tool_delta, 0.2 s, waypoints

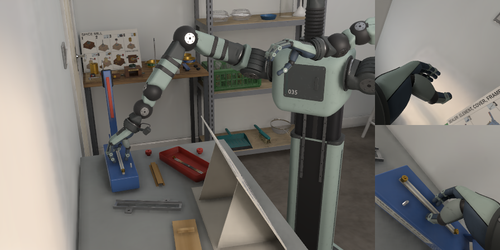R -272 684 1397, -2 100 -3, -97 -3 -25, 29, tips 12 19 105, 20 60 106, 6 60 105, -8 34 55. L 235 302 1189, -73 64 -24, 60 77 20, 49, tips 12 -8 104, 17 -70 105, 4 -70 105, -11 -71 102. Base. Camera 755, -1 37 93, 100 4 0

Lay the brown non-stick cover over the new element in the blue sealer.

R501498478500499500499t500500500i500500500m500500500r500500500 L500500500500500500501t500500500i500500500m500500500r500500500 B500500500
